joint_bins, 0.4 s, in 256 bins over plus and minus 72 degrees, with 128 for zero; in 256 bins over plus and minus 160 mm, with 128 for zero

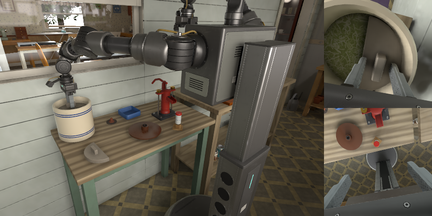R joints 141 6 -89 118 -66 46 -147, 316 -14 497, 0 0 -100, 0 -100 0, 110. L joints 94 33 -130 40 -66 30 14, 635 504 171, 0 0 -100, 100 1 0, 46. Torso joints 821. Base. Camera -436 724 617, 71 -57 -42, -61 -79 3

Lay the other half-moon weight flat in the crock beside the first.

128 128 128 128 128 128 128 255 136 134 132 142 123 121 130 106 128 128 128 128
